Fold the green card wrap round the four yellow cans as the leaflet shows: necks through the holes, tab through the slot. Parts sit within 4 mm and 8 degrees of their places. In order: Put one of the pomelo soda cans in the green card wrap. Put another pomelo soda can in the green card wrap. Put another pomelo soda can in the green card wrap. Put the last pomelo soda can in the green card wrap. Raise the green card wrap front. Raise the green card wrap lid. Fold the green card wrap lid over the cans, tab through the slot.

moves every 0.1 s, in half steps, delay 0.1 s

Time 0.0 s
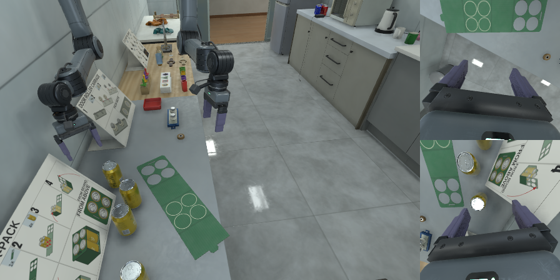C538 R389640409511599489427501432094e375580504 L502624426487599489460505591094e479580516

hold
R500478500
R500446500
R500426500
R500424500
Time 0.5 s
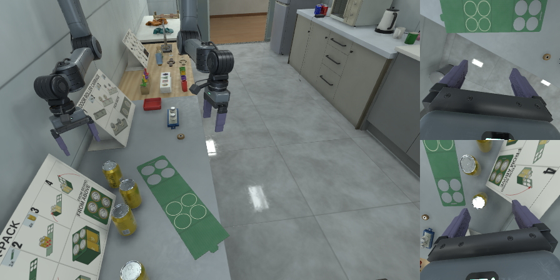C538 R389632409511599489426500432094e373580504 L502624426487599489460505591094e479580516

R500444500
R500476500
hold
hold
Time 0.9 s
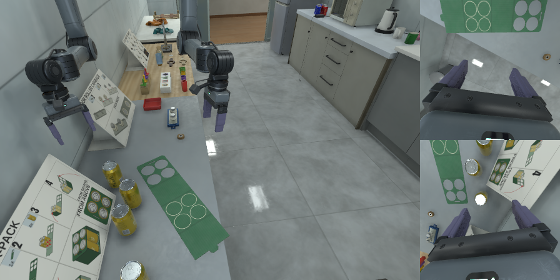C538 R389622409511599489426501432094e369580502 L502625426487599489460505591094e479580516

hold
B501503504
B504509513
B508518525
B512527538
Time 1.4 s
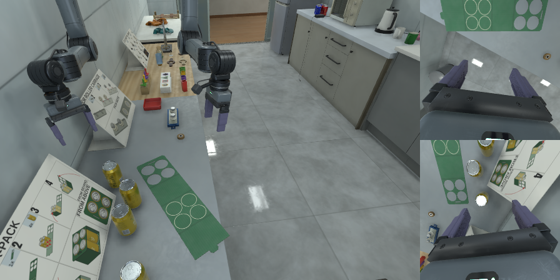C538 R390622408511599489427501432094e371580501 L504625426487599489459505591094e481580516

B514535549
B516542558
B518547565
B516552570
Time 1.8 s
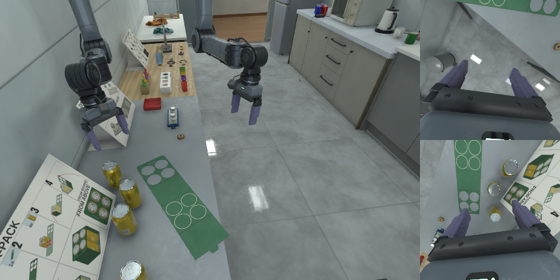C538 R426622401512599491438501421094e392580490 L536625436489599487446505584094e498580521

B513554573
B514554574
B517552572
B518549567
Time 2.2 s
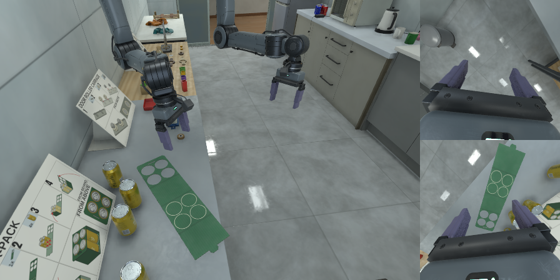C538 R480622403514599494458501409094e427580482 L579625462492599485428505569094e523580536

B517544561
B515537553
B513530542
B510522531
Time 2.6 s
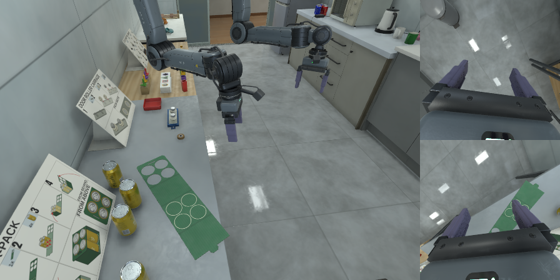C538 R526622412515599497476501403094e458580479 L612624489495599484416505554094e542580551

B506514519
hold
hold
hold
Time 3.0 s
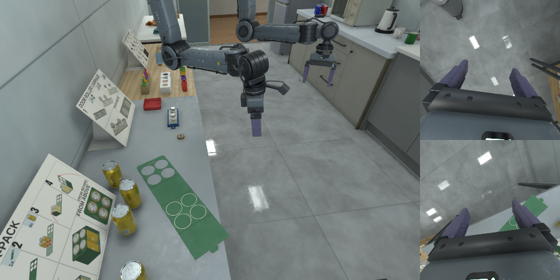C538 R541622417515599498482501402094e469580480 L621624499496599484413505549094e548580557

hold
hold
hold
hold
R500504500 L500504500
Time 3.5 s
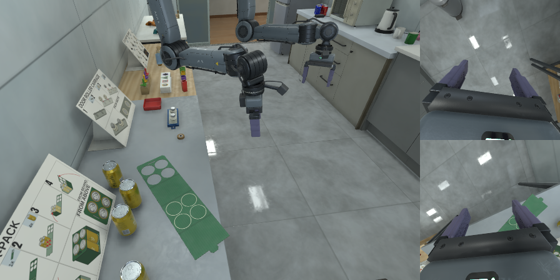C538 R540622417515599498482501402094e468580480 L621625498496599484413505549094e548580556

R500514500e500514500 L500514500e500514500
R500528500e500530500 L500528500e500530500
R500538500e500540500 L500538500e500540500
R500546500e501542502 L500546500e499540498
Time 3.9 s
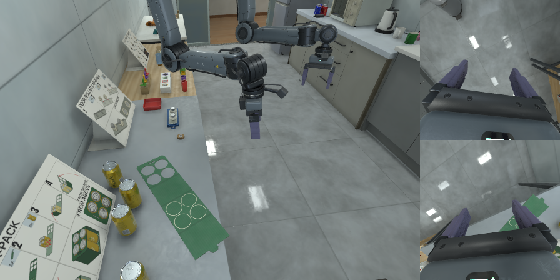C538 R540626417515599498482501402094e468583480 L621628498496599484413505549094e548583556

R500550500e501540502 L500550500e499540498
R500546500e501540502 L500546500e500540500
R500540500e500540500 L500540500e500540500
R500538500e500540500 L500538500e500540500
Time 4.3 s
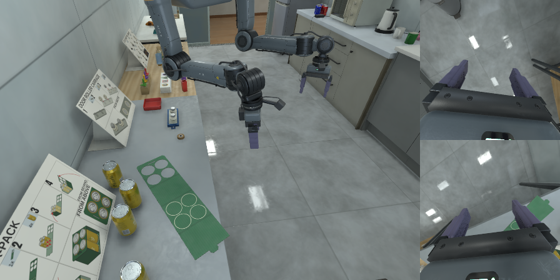C538 R540635417515599498482501402094e469592480 L621637499496599484413505549094e547592556

R500538500e500540500 L500538500e500540500
R500540500e500540500 L500540500e500540500
R500538500e500540500 L500540500e500540500
R500538500e500540500 L500538500e500540500
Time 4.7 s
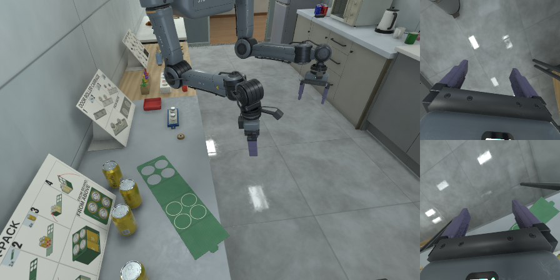C538 R540645417515599498482501402094e469601480 L621647498496599484413505549094e547601556

R500540500e500540500 L500540500e500540500
R500540500e500540500 L500540500e500540500
R501532502e498540497 L500532500e501540502
R500520500e498532494 L500518500e502534503
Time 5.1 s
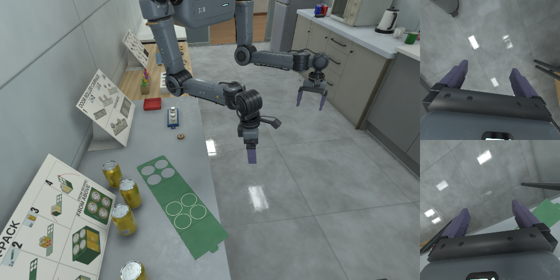C538 R540654417515599498482501402094e469610480 L621656499496599484413505549094e547610556

hold
hold
L500502500
hold
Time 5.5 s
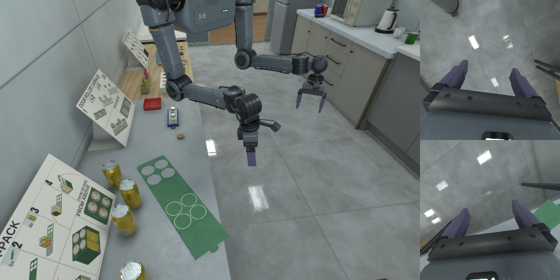C538 R540656417515599498482501402094e468614480 L621658498496599484413505549094e548614557

hold
hold
R499500498498498501500
R496500495496494501500
R494500492494486502500
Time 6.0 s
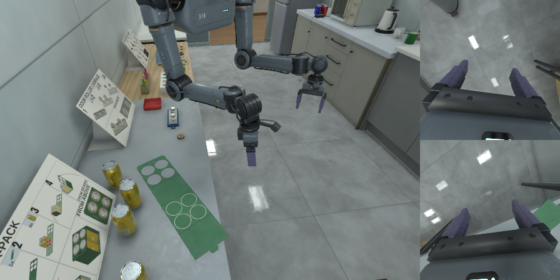C538 R540657417515599497482500402094e468614479 L621659499496599484413505549094e548614556

R490502490491480505500
R486502485486476505500
R481504482483468508500
R480504480482462509500
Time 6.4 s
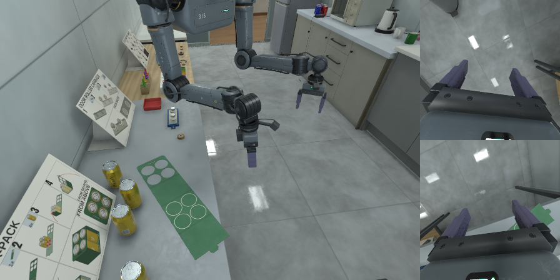C538 R538657414513599492497492400094e465615478 L621659499496599484413505549094e548614556

R479504479479458511500e462498471
R473504478478452514500e458496465
R470504478477446520500
R469506479477440523500
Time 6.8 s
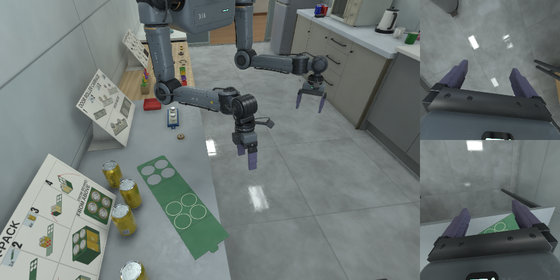C538 R533657409508598480531478407094e456614472 L621659499496599484413505549094e548614556

R466506478477434525500
R461508482478432530500e445486464
R457512483477428533500e445482461
R455512484478424537500e441478462
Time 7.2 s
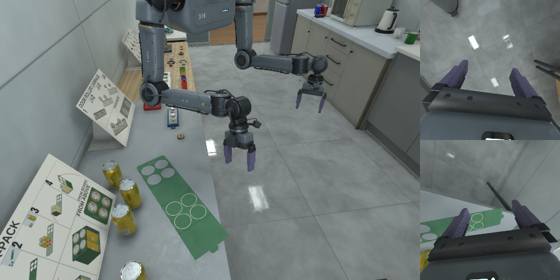C538 R525659405503594465575475439094e444612464 L621659499496599484413505549094e548614556

R449514489479422541500e437472460
R444516490481422545500e437466460
R440516494483420551500e437462460
R435516497485420552500e438456459
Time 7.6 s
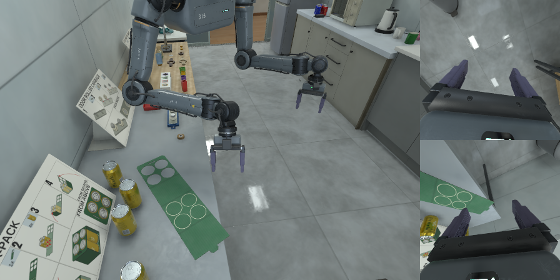C538 R514662402500587451600498496094e430606455 L621659499496599484413505549094e548614556

R429518499487420555500e439452464
R423520501490420559500e442448464
R418518502491422560500e445444464
R414514503492424559500e447440467
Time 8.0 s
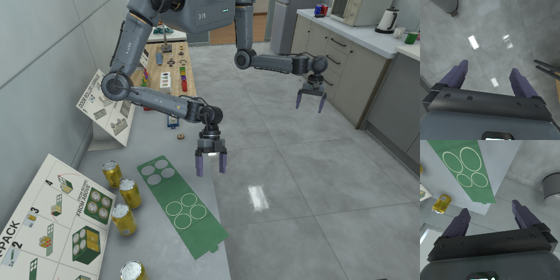C538 R498666402498581441575540552094e416595446 L621659499496599484413505549094e548614556

R410512504494426560500e451438469
R404512506496428561500e457436470
R404506506499432561500e461434472
R402502504499436561500e466436476
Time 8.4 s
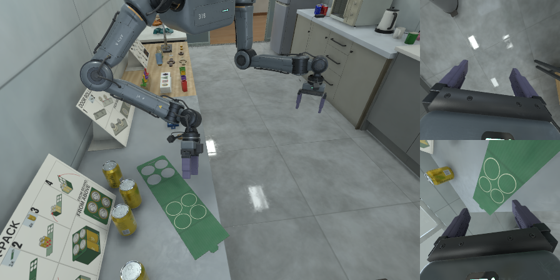C538 R478669403497576435511564576094e405581439 L621659499496599484413505549094e548614556

R402498504500440558500e470436478
R404496506501444554500e474436480
R408492505502448552500
R412488504503452550500
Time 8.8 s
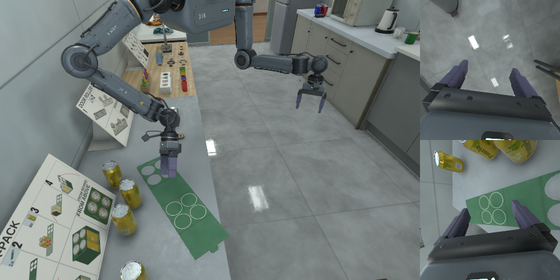C538 R456668404494574433448555566094e398566434 L621659499496599484413505549094e548614556

R420484504505456546500
R424484503505460542500
R431484502504466538500
R440484504504470532500
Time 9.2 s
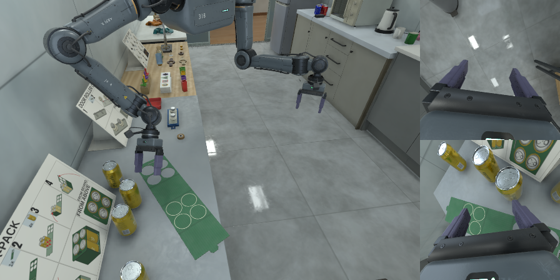C538 R437665405491574433413527542094e395553431 L621659498496599484413505549094e548614556

R450484501504476528500
R458486502503480523500
R467488503503484518500
R476492501501490512500
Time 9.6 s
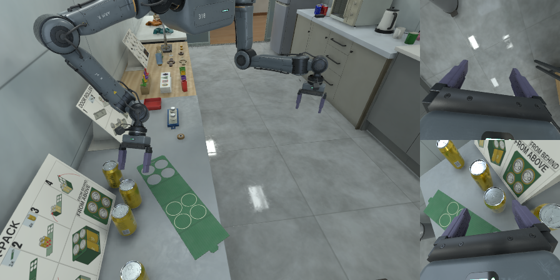C538 R426662405488574433403506524094e393546430 L621659499496599484413505549094e548614556

R487494500500494507500
hold
R500500500
hold
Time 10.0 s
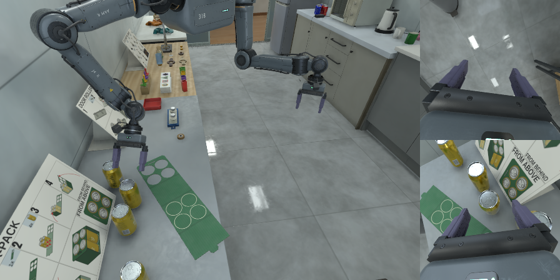C538 R422660406487573433402500518094e393543429 L621659499496599484413505549094e548614556

hold
R499526483
R500552467499502498495
R500560464
R500558467502500499490
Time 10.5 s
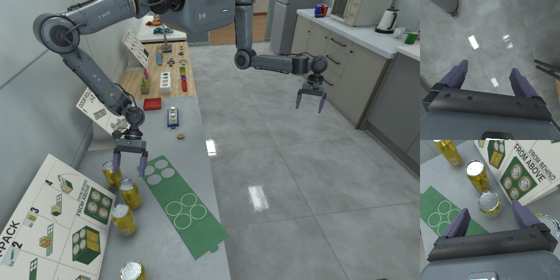C538 R422666402487573433402500519094e394547430 L621659499496599484413505549094e548614557

R497554470
R496548475
R499532488
R500516497
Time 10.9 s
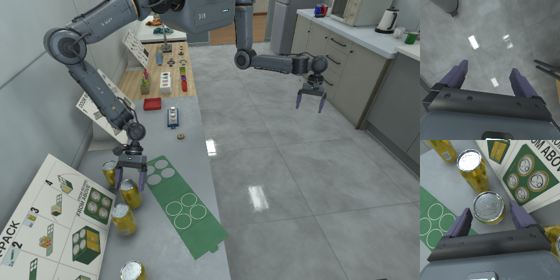C538 R421678395488573433402501519084e395556432 L621659499496599484413505549094e548614557

R500506500
hold
hold
R498500501500500500472
hold
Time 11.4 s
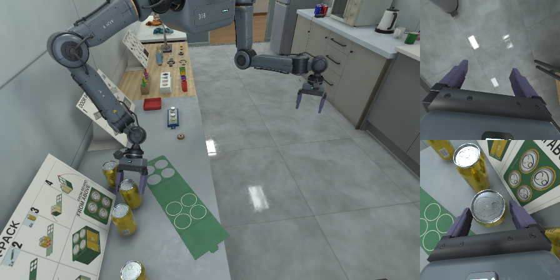C538 R422681395488574433402501519084e396558432 L621659499496599484413505549094e548614557

R500500500
hold
hold
hold
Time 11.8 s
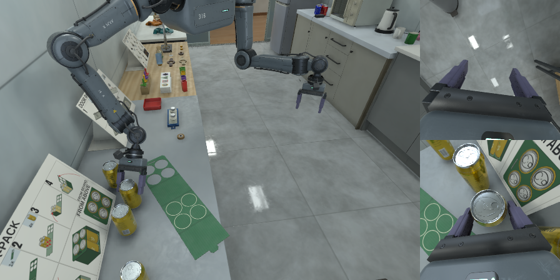C538 R421681395488574433402500519069e396558432 L621659499496599484413505549094e548614556

hold
hold
hold
hold
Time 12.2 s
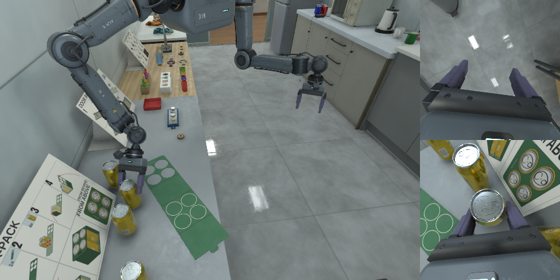C538 R421681395487574433402500519065e396558432 L621659499496599484413505549094e548614556

R522468493
R547438489
R571436478
R590452476
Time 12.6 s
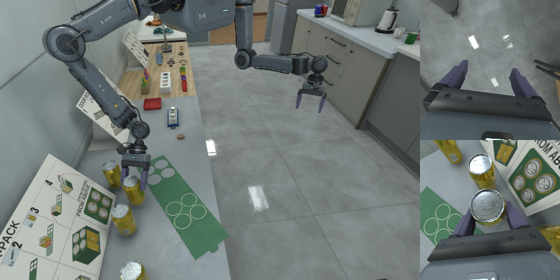C538 R428672393487574434402500519065e395553430 L621659499496599484413505549094e548614557

R602470475
R604482471
R601494468
R600504466
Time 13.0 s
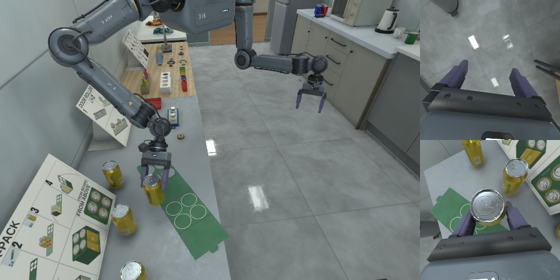C538 R450667387487574434402500519065e398556428 L621659499496599484413505549094e548614557

R594514465
R582518465e548560496
R556524467
R532526470
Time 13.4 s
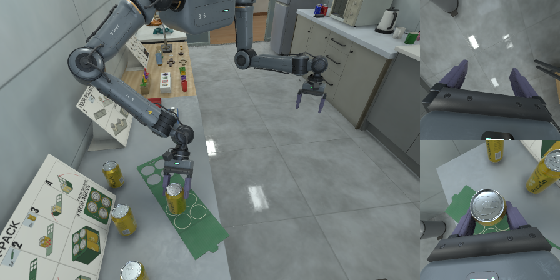C538 R470671380487574434402500519065e407570428 L621659499496599484413505549094e548614557

R512518483500498500500
R505506494
R500500497
hold
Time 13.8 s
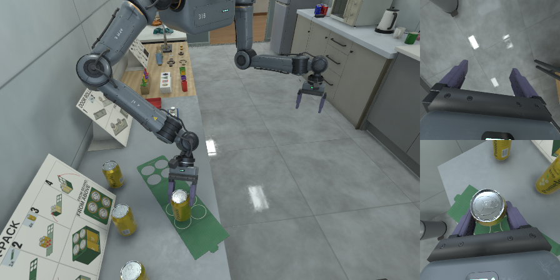C538 R473674376488574434402500518065e412575428 L621659499496599484413505549094e548614557

hold
R500498500
R500500497
R500512493
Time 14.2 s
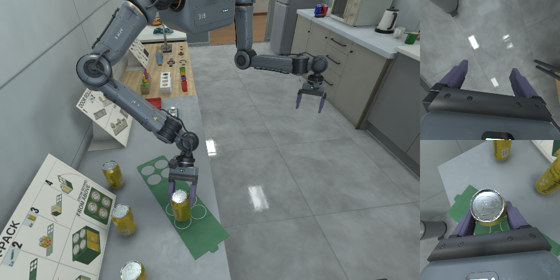C538 R473674376488574434402500518065e412575428 L621659499496599484413505549094e548614557

R497522487
R499522488
R500516493
R499508496
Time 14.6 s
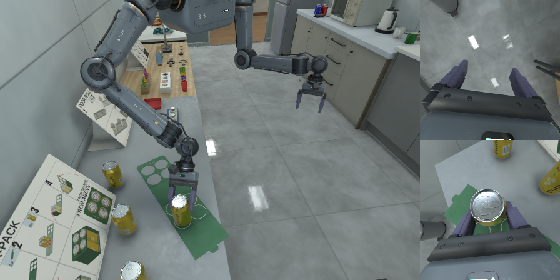C538 R473679374488574434402500518065e414577428 L621659499496599484413505549094e548614557

R500504497500500500513
hold
R500500500
hold
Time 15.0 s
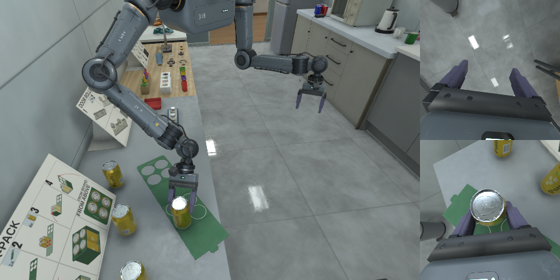C538 R472680373488574434402500518066e415578428 L621659499496599484413505549094e548614557

hold
hold
hold
hold
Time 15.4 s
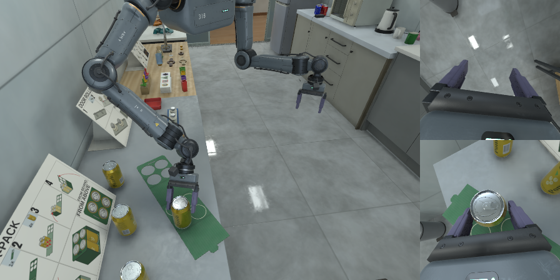C538 R472680373488574434402500518078e415578428 L621659499496599484413505549094e548614557

R502464509
R503426520
R497412522
R489418521498500501504
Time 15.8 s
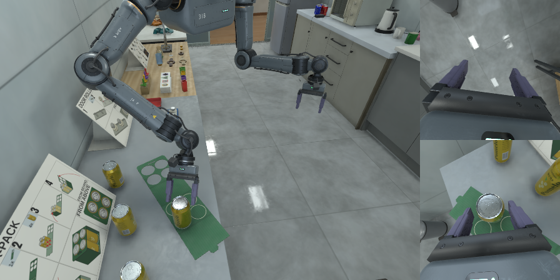C538 R473670376488574433402501518078e411574428 L621659499496599484413505549094e548614556

R454442513498502501500
R418470502498504501508
R398490498496506501500
R394500496496506501511
